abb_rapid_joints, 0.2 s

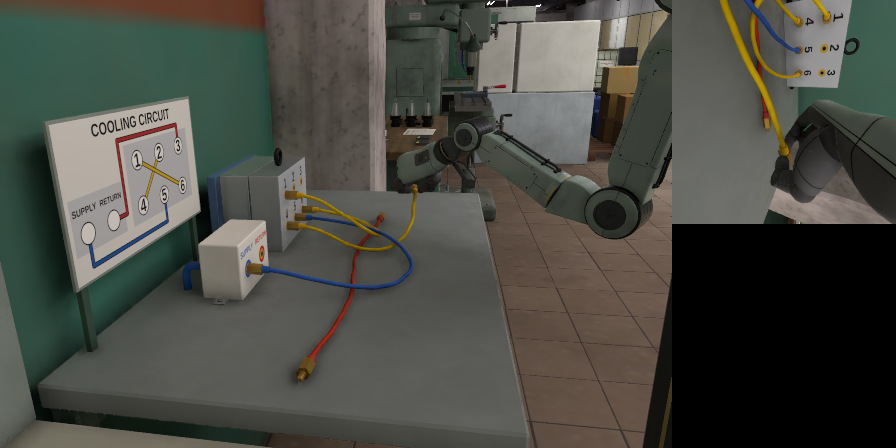R joints -33 5 112 -5 -60 -59, 599 281 925, 72 -23 -65, 28 96 -3, 5, tips 23 38 129, 24 70 130, 8 54 75, -14 51 67. Torso joints 661. Base. Camera -711 792 1277, 93 -21 -30, -23 -97 -3
MoveAbsJ [-32.7,5.0,111.8,-4.7,-59.8,-59.0], vmax, fine, tool0;
g_MoveTo 5.1;
Set_thumb [22.9,37.8,128.7];
Set_index [24.2,70.2,130.3];
Set_middle [8.3,53.8,75.4];
Set_ring [-13.6,51.4,66.9];
Set_torso [660.7];
Set_base [0.0,0.0,0.0];

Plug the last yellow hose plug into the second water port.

MoveAbsJ [-31.6,6.1,112.4,5.4,-61.8,-68.9], vmax, fine, tool0;
g_MoveTo 0.0;
Set_thumb [24.9,57.9,118.2];
Set_index [28.2,51.7,119.6];
Set_middle [8.3,53.8,75.3];
Set_ring [-13.5,50.7,67.7];
